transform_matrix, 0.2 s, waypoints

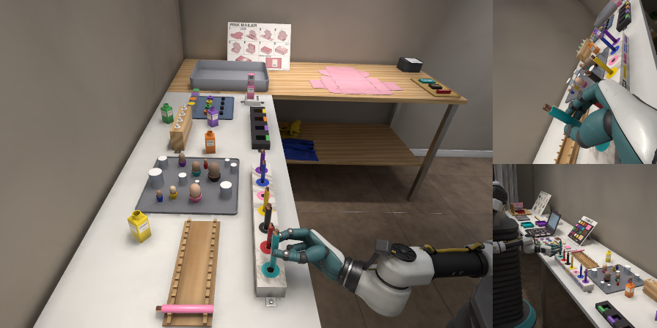R 393 -307 117, 100 6 -1, 6 -100 -3, 11, tips 15 33 124, 24 58 126, 7 59 125, -10 42 56, -22 42 51. Base. Camera 479 109 620, -3 -82 -57, -100 1 3
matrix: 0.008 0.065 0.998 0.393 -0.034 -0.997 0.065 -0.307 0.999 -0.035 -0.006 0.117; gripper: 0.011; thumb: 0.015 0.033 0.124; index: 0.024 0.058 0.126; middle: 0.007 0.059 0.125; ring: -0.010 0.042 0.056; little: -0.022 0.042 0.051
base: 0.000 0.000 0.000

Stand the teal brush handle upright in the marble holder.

matrix: 0.008 0.064 0.998 0.395 -0.034 -0.997 0.065 -0.308 0.999 -0.034 -0.006 0.116; gripper: 0.000; thumb: 0.016 0.042 0.122; index: 0.023 0.053 0.124; middle: 0.006 0.055 0.123; little: -0.021 0.041 0.051
